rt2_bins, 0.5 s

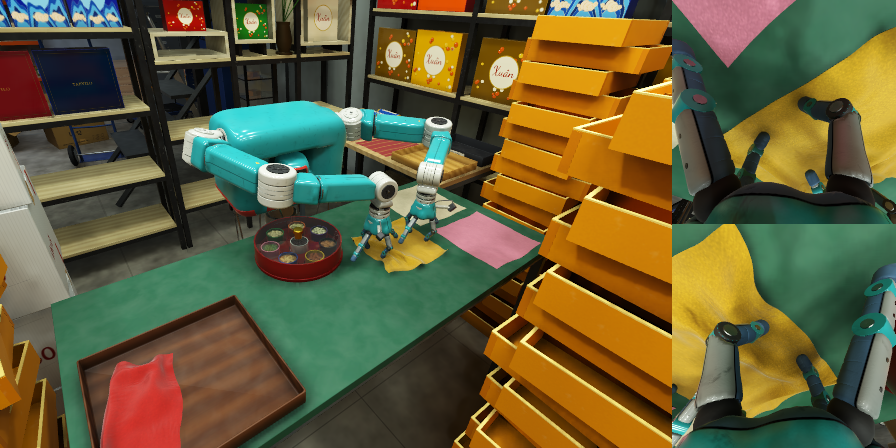R 457 81 12, 1 0 -100, -99 -12 -1, 47, tips 0 -30 123, 96 0 109, 0 30 123, -96 0 109. L 468 263 13, 0 0 -100, 99 11 0, 50, tips 0 29 123, 96 0 108, 0 -34 123, -96 0 108. Base. Camera 1097 -560 648, -68 52 -52, 59 81 4

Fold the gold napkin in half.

0 128 128 128 128 128 128 237 128 130 128 128 128 128 128 124 129 128 128 128 128 128 128 128 128 128 255 128 103 117 121 128 134 128 159 115 133 128 132 128 128 128
